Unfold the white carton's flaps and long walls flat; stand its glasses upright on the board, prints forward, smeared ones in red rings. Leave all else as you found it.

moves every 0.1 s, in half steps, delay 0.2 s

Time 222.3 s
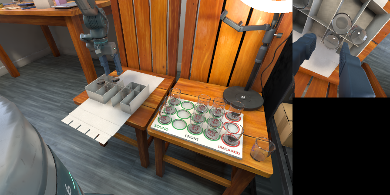C538 R440598425500600500403500526054e436466357

hold
hold
R501496498
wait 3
R503518503
R503540508
R502548505
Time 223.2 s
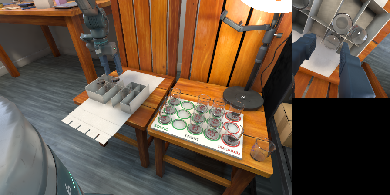C538 R440597425500600500404500527054e436466357

R501536503500500500500
R503520499
R503506497
hold
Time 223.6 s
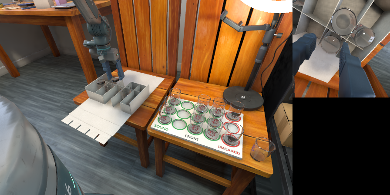C538 R441606427500600500404500526054e437475359

hold
R499498497
R499498497500500500484
hold
hold
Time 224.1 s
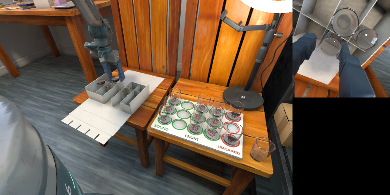C538 R441608427500600500404500526054e437476359

hold
hold
hold
R501458498
R501420498
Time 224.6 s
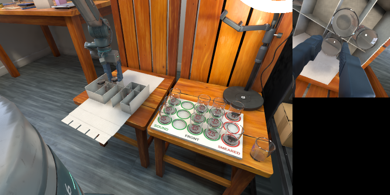C538 R441608427500600500404500526041e437476359

R501390498501496498500
R500392489502488494500
R499416468509460482500
R500452444515430471500
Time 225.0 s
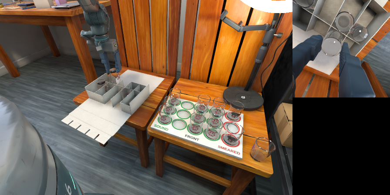C538 R442592426501600501403501525041e437464357

R496484432517412472500
R494498431519412479500
R488508419518434498500
R482512401516458519500
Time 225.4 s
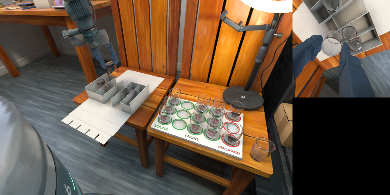C538 R441583415514598516405518475041e432444350

R482512399518468530500
R484510406520466533500
R478512406518460537500
R479512409525448546500
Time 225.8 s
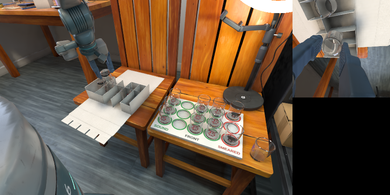C538 R438586397494594533416513447041e438435345

R478514406533440560500
R485536415532450557500
R494564436524468543500
R503582463514484525500
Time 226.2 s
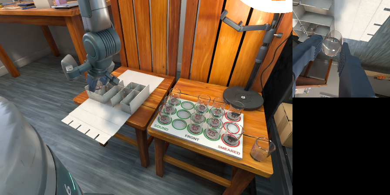C538 R434589377449577539440501420041e460442344

R512584481
R519570488
R524552488
R527540485
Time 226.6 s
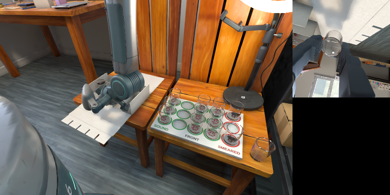C538 R434606370433564539449499414041e478468346

R525534484
R515520489
R506508496500500500518
hold
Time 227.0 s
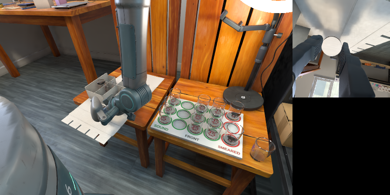C538 R440614367434564539449500414041e484478344

hold
hold
hold
hold
R493500502486500475500
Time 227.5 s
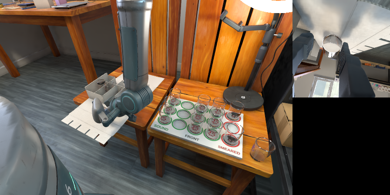C538 R440615367434564539449499414059e484479344

R486502503470500450500
R481500506463500435500
R484502503461498428500
R489502502462492424500
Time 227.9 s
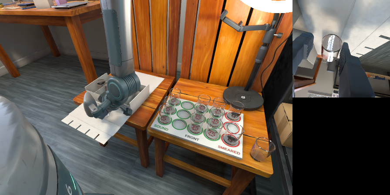C538 R438616368450582529449499414059e474470348

R492500503464488425500
R494498504463490428500
R493496502462494430500
R493496502460500431500
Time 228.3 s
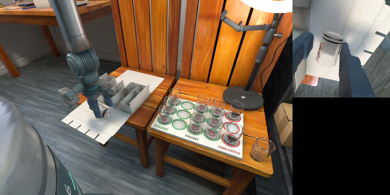C538 R436617369499600503454502411059e440458355

R493494502458502431500
R493494502458500431500
R493492502460496429500
R492492503465498433500
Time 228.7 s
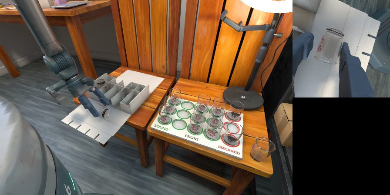C538 R435616370545585474454498411059e414468356

R492492503471502440500
R495494502480506452500
R496494500486508465500
R498496499493504480500
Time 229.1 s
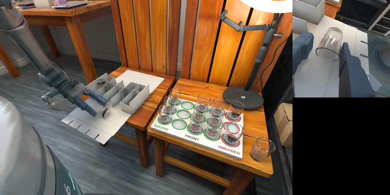C538 R433615371576550457452498412059e399497354

hold
R501498498501500498500
hold
hold
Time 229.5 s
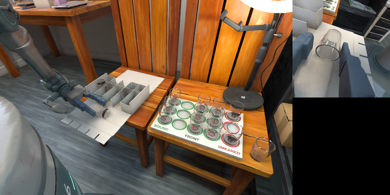C538 R433615371580538453449499414059e398511351

R496500500501500498500
R495502502499502497484
R496502500
hold
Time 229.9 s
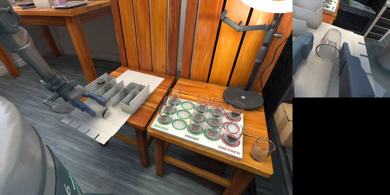C538 R432615371580537453449500414059e398512351

hold
hold
hold
R500498500502500501494
hold
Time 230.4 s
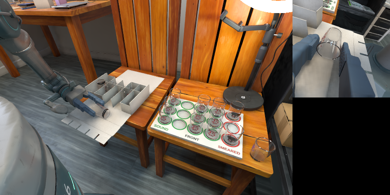C538 R432615371580537452448500414048e398514350

hold
R499498497500500500500
hold
R501492498
R501460498
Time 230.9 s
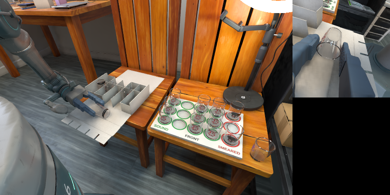C538 R432615371579537452448500414048e398514350

R503424499503502499500
R516402497512506496500
R539404493527514491500
R575432488551526485500
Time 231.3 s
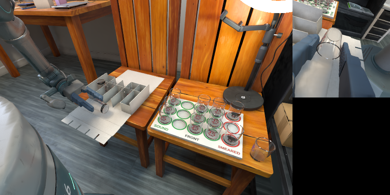C538 R432606371579538452448502415048e398505352

R607464483571540482500
R620482481580550481500
R618486482582556482500
R611488482581560484500
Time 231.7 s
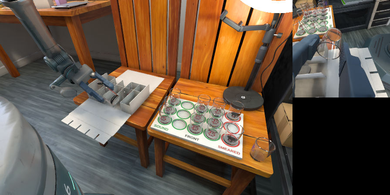C538 R450594368573549452433539437048e408480357

R607488483578562485500
R604488484574566485500
R602490485571570486500
R599490486569572487500
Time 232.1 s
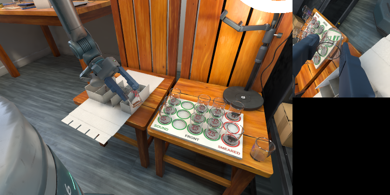C538 R474592365559568457425566502048e431462356

R597488487567574487500
R595488487564576488500
R594488488563578492500
R594488488562580494500
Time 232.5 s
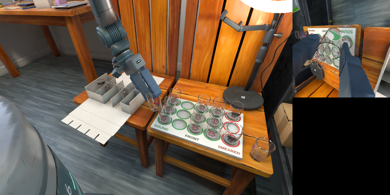C538 R495591362544584467451553569048e454450350

R594490488560580495500
R585508491551572496500
R567532491541558498500
R538552495524534498500
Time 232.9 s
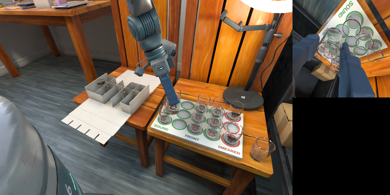C538 R513589361534593483497519598048e473442338

R514558497
R500538500
hold
hold
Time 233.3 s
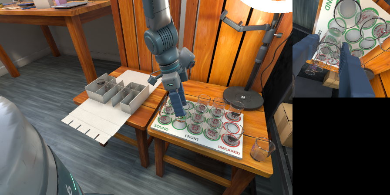C538 R523601360531595492524500597048e484449336

hold
hold
hold
R499498497
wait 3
R496518500
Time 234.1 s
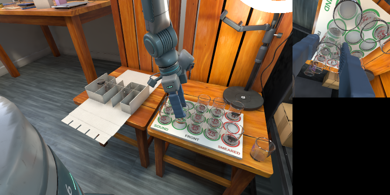C538 R523601360531595492524500597048e484451337

R490538503
R492538503
R497522501500500500500
hold
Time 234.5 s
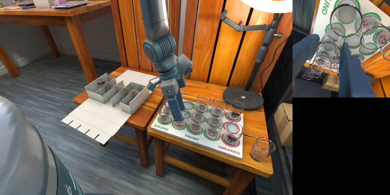C538 R522607360531595492524501597048e484455338

R499500497
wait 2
R499498497500500500510
R499498497500500500508
hold
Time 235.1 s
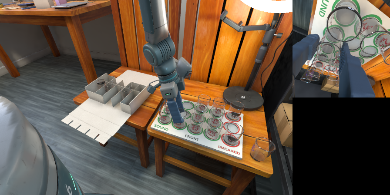C538 R522609360531595492524501597048e484458339

hold
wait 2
R500496500
R499488502
R499460504
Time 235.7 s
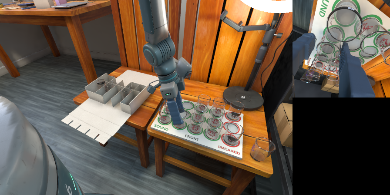C538 R522609360531595492524501597056e484458339

R492434505
R466434523500502500500
R434454546499504502500
R412476563499504502500
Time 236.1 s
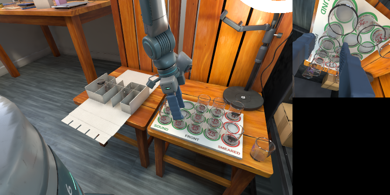C538 R521604361531595492524501597056e482451338

R404490568499504502500
R401496570500506504500
R400496571502506505500
R401496570504508506500
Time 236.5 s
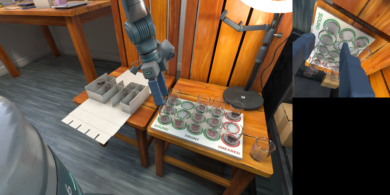C538 R504595374530595490527501596056e469448343

R401498570506508507500
R400498571505510508500
R400496573507510509500
R400496571508510512500
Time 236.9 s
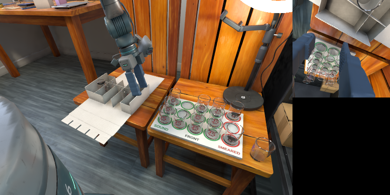C538 R483595389526596491532500595056e455450349

R400498571508510514500
R400500571508512514500
R398502573509512516500
R398504573508512518500
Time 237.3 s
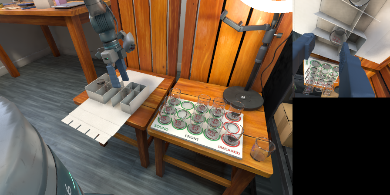C538 R462595404518598493540499592056e443454353

R404506568508512518497
R421506558509510516497
R441504542508508514497
R470500523
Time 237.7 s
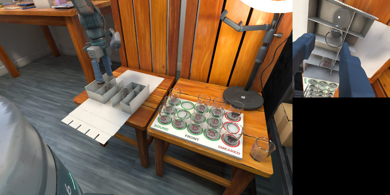C538 R440596420506600497548500588056e434462356

R491498507
hold
hold
hold
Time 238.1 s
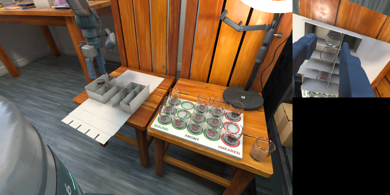C538 R432597426500600500551500586053e431466357

hold
hold
hold
R501496498
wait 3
R500520500
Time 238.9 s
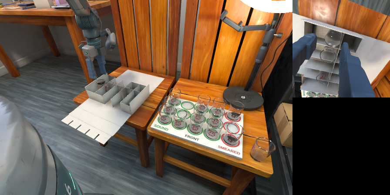C538 R432597426500600500551500586053e432466357

R498540499
R499548497
R498536499
R499520497
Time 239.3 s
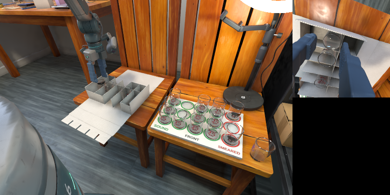C538 R432603426500600500551500586053e432470358

R498506495
hold
hold
hold
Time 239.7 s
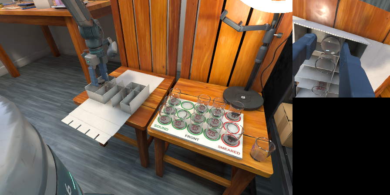C538 R432607425500600500551500586053e431475359

R500498500500502500485
hold
hold
R499496497
hold
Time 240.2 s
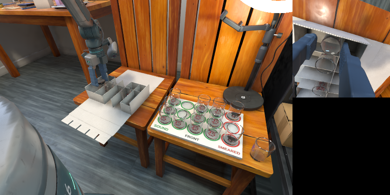C538 R432608426500600500552500586047e431475359

hold
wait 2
R501458498
R501420498500498500500
R501392498500496500500
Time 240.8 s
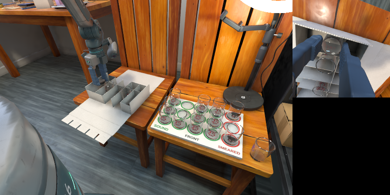C538 R432608426500600500552500586041e431475359

R500394494501488498500
R503416482504458491500
R504448467505426481500
R505478459506408479500
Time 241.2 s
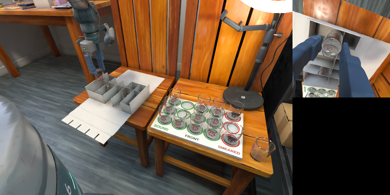C538 R432589425500600501548499588041e431458355

R505494459506402479500
R505502457503402482500
R503502458502402484500
R503502458502400484500
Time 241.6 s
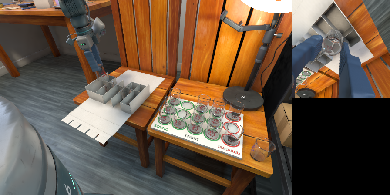C538 R433583418512599510487492599041e428446351

R501504453502404488500
R501506441510424502500
R500508425517444517500
R499508418521444523500
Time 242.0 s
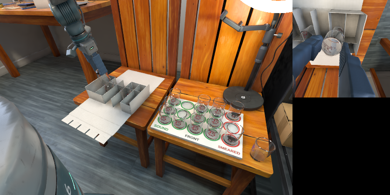C538 R434584409512597521424495564041e428439347

R495508421521434519500
R493508427524420511500
R494506438528410504500
R496504443535406503500
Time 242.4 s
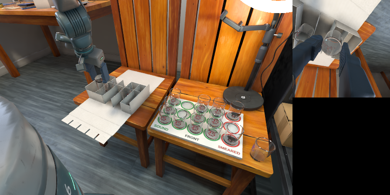C538 R434586394487593535405479522041e439435344

R495504445541408505500
R496504443548412508500
R498510444553420512500
R503538452545440511500
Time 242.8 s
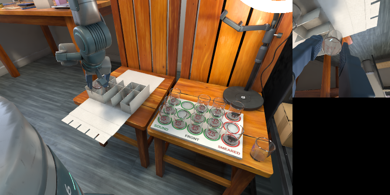C538 R433587382459582540414480453041e456440344

R507570464533462508500
R510584478518480504500
R514582486
R519566488
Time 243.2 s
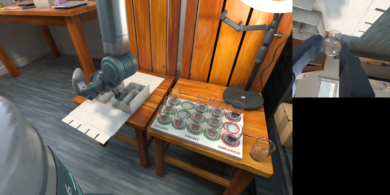C538 R433593373437567539444496417041e474458345

R523550485
R525536484
R523530485
R514518490
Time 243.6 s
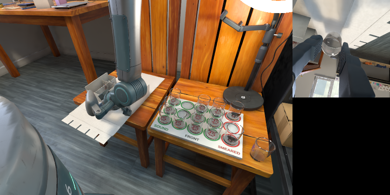C538 R437610369434564539449499414041e481474345

R506508496501500498518
hold
hold
hold
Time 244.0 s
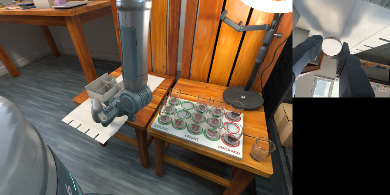C538 R440615367434564539448500414042e484479344

hold
hold
hold
R491500501485500477500
